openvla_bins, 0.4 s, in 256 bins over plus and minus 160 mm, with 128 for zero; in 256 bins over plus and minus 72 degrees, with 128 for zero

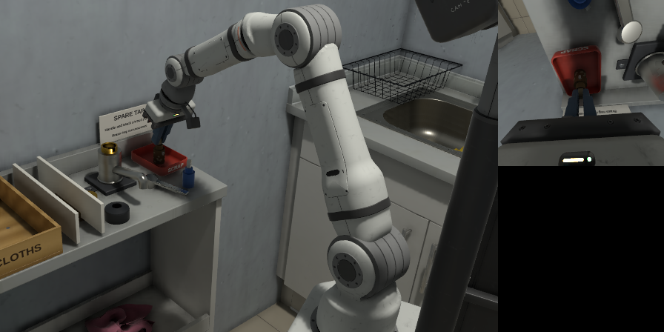R -218 -68 1493, -35 63 69, -73 28 -63, 8. Camera 724, 7 -88 -47

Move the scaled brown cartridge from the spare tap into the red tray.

128 128 128 128 128 128 56
